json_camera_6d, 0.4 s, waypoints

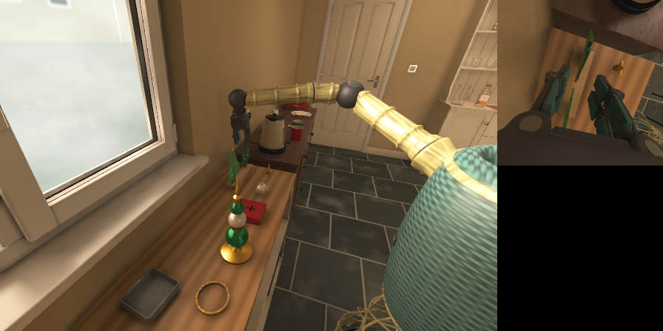R -35 -131 1180, 5 72 70, 95 18 -26, 40. Camera 665, 4 -88 -48
{"arm": {"position": [-0.035, -0.131, 1.180], "rotation": [0.314, -0.673, 0.669, 0.948, 0.185, -0.259], "gripper": 0.040}}

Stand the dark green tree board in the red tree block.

{"arm": {"position": [-0.028, -0.069, 1.240], "rotation": [0.319, -0.669, 0.671, 0.946, 0.179, -0.271], "gripper": 0.040}}
